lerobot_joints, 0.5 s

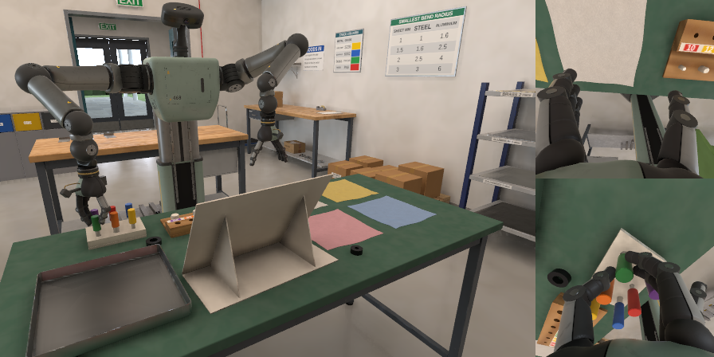R joints 98 69 -124 101 -63 -2 -97, 455 -442 89, 0 0 -100, -78 -62 -1, 23, tips 0 -21 145, 23 10 146, 0 19 146, -23 103 129. L joints 124 40 -138 126 -55 7 -102, 427 228 195, 0 0 -100, 0 -100 0, 126, tips 0 76 145, 23 -74 147, 0 -74 147, -23 -74 147. Torso joints 829. Base. Camera 1600 -456 537, -82 48 -30, 50 86 0
{"right_j1.pos": 98.3, "right_j2.pos": 68.6, "right_j3.pos": -124.2, "right_j4.pos": 100.9, "right_j5.pos": -63.0, "right_j6.pos": -2.0, "right_j7.pos": -97.4, "right_grip.pos": 18, "right_thumb_x.pos": 0.0, "right_thumb_y.pos": -21.0, "right_thumb_z.pos": 144.7, "right_index_x.pos": 23.0, "right_index_y.pos": 9.6, "right_index_z.pos": 146.3, "right_middle_x.pos": 0.0, "right_middle_y.pos": 19.3, "right_middle_z.pos": 146.5, "right_ring_x.pos": -23.0, "right_ring_y.pos": 102.7, "right_ring_z.pos": 129.1, "left_j1.pos": 123.9, "left_j2.pos": 39.7, "left_j3.pos": -138.3, "left_j4.pos": 126.2, "left_j5.pos": -55.5, "left_j6.pos": 6.8, "left_j7.pos": -102.4, "left_grip.pos": 100, "left_thumb_x.pos": 0.0, "left_thumb_y.pos": 75.7, "left_thumb_z.pos": 144.9, "left_index_x.pos": 23.0, "left_index_y.pos": -74.0, "left_index_z.pos": 146.6, "left_middle_x.pos": 0.0, "left_middle_y.pos": -74.0, "left_middle_z.pos": 146.6, "left_ring_x.pos": -23.0, "left_ring_y.pos": -74.0, "left_ring_z.pos": 146.6, "t1.pos": 829.1, "forward.pos": 0.0, "left.pos": 0.0, "turn_left.pos": 0.0}

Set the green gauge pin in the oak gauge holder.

{"right_j1.pos": 98.3, "right_j2.pos": 68.6, "right_j3.pos": -124.1, "right_j4.pos": 100.9, "right_j5.pos": -63.0, "right_j6.pos": -2.0, "right_j7.pos": -97.4, "right_grip.pos": 4, "right_thumb_x.pos": 0.0, "right_thumb_y.pos": -13.0, "right_thumb_z.pos": 142.7, "right_index_x.pos": 23.0, "right_index_y.pos": 2.4, "right_index_z.pos": 144.5, "right_middle_x.pos": 0.0, "right_middle_y.pos": 13.2, "right_middle_z.pos": 145.5, "right_ring_x.pos": -23.0, "right_ring_y.pos": 97.7, "right_ring_z.pos": 133.1, "left_j1.pos": 123.9, "left_j2.pos": 39.7, "left_j3.pos": -138.3, "left_j4.pos": 126.2, "left_j5.pos": -55.5, "left_j6.pos": 6.8, "left_j7.pos": -102.4, "left_grip.pos": 100, "left_thumb_x.pos": 0.0, "left_thumb_y.pos": 75.7, "left_thumb_z.pos": 144.9, "left_index_x.pos": 23.0, "left_index_y.pos": -74.0, "left_index_z.pos": 146.6, "left_middle_x.pos": 0.0, "left_middle_y.pos": -74.0, "left_middle_z.pos": 146.6, "left_ring_x.pos": -23.0, "left_ring_y.pos": -74.0, "left_ring_z.pos": 146.6, "t1.pos": 829.1, "forward.pos": 0.0, "left.pos": 0.2, "turn_left.pos": 0.0}
